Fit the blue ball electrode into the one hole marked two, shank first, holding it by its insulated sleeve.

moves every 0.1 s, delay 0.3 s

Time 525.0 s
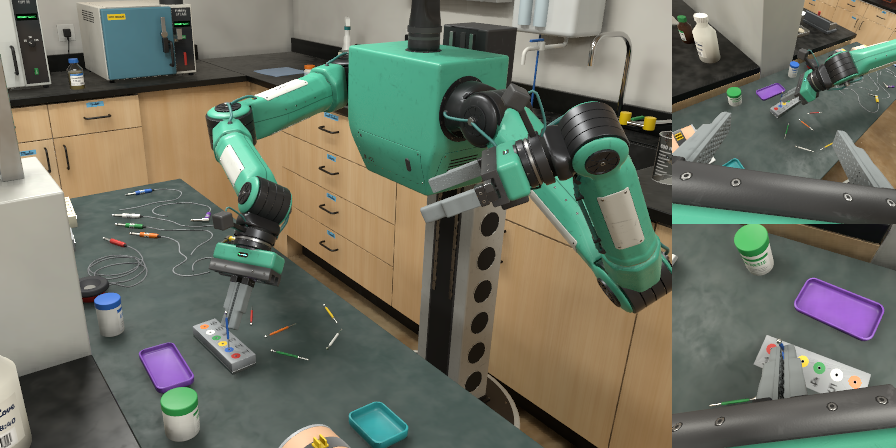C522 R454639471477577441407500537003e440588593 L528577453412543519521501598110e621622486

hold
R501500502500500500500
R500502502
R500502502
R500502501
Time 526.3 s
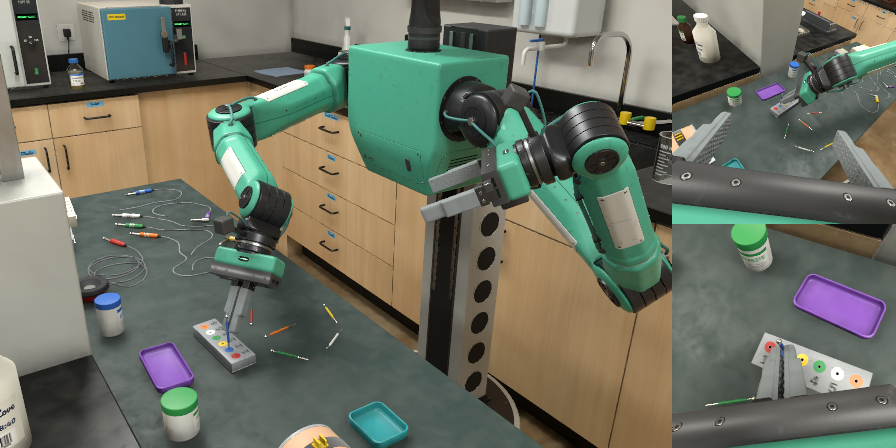C522 R454642471476578442407499537003e440589592 L528577453412543519521501598110e621622486

R500503501
hold
hold
hold
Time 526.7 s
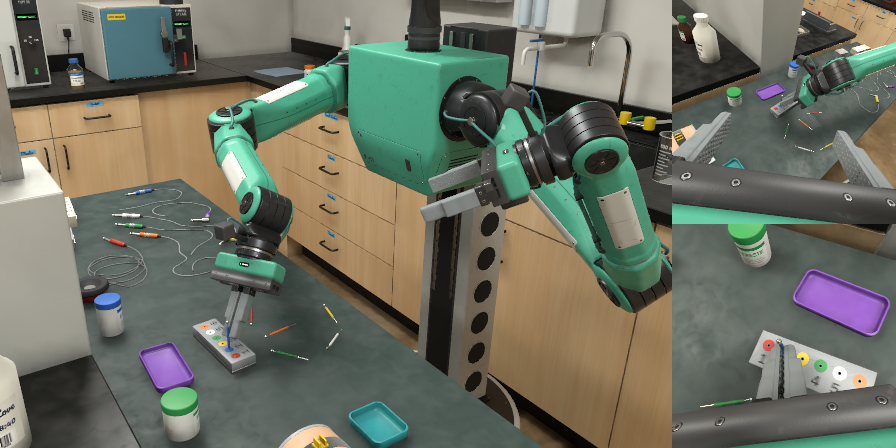C522 R455644471476577441407499537003e441590592 L528577453412543519521501598110e621622486

R500502501500500500522
hold
hold
hold
R502494504500500500511
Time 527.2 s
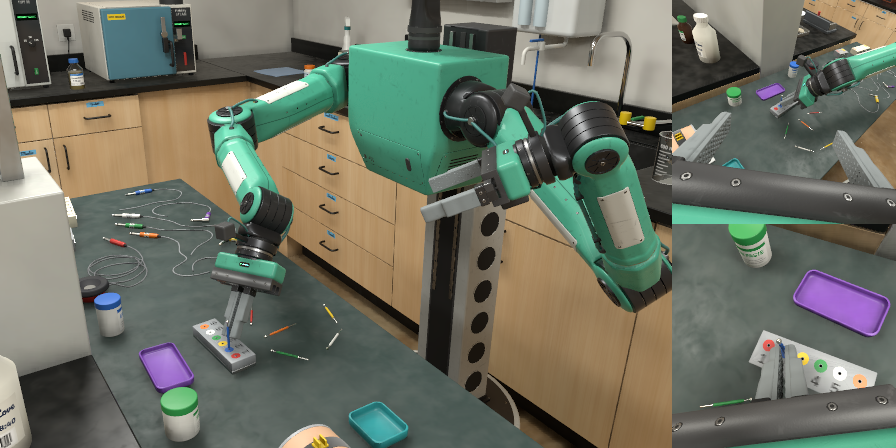C522 R454645471476577441407499537025e441590592 L528577453412543519521501598110e621622486

R503489508e497501503
R504482512500500499520e493495505
R506475517e489488508
R508468521500500500514e487484510
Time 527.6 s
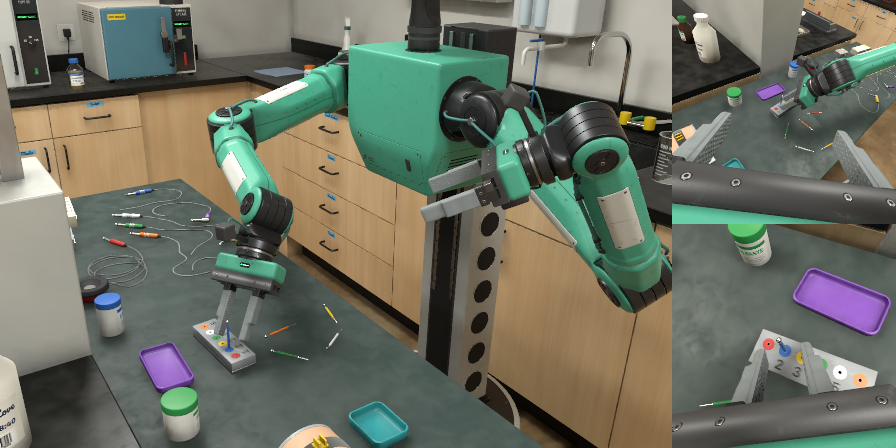C522 R455642472476577441407499537036e440590593 L528577453412543519521501598110e621622486

R510465523e488482509
R508468520e490484509
R506475516
R504484510
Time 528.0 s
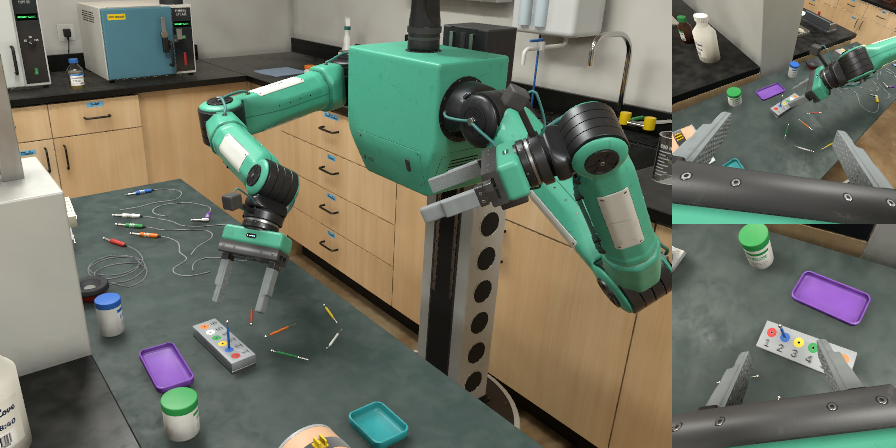C522 R458630480476577441407499537070e434583598 L528577453412543519521501598110e621622486

R502493505
hold
hold
hold
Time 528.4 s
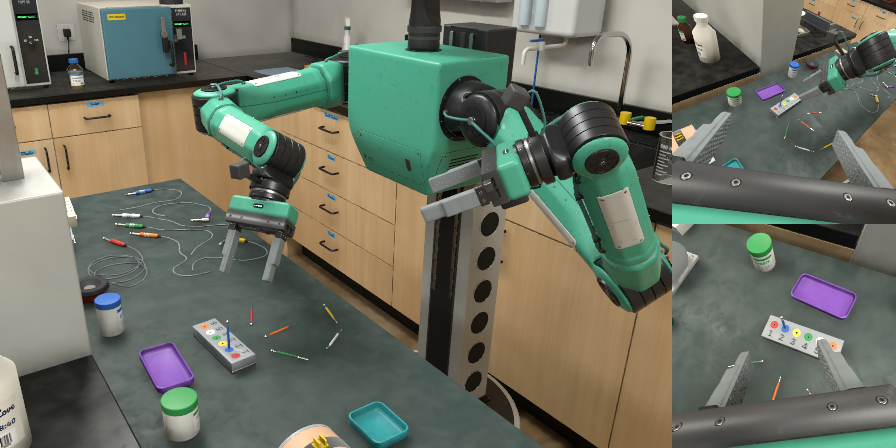C522 R460623485476577441407499537070e431579601 L528577453412543519521501598110e621622486

hold
hold
hold
hold
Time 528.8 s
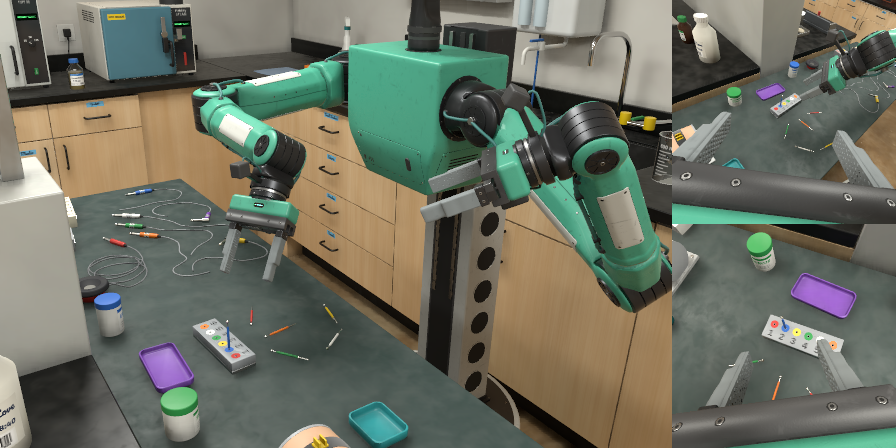C522 R460623485476578441407499537070e431579601 L528577453412543519521501598110e621622486

hold
hold
hold
hold
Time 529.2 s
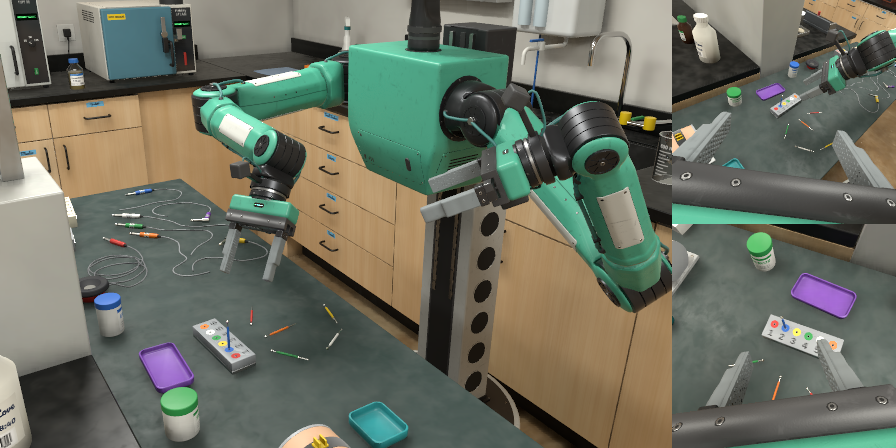C522 R460623485476578441407499537070e431579601 L528577453412543519521501598110e621622486

done
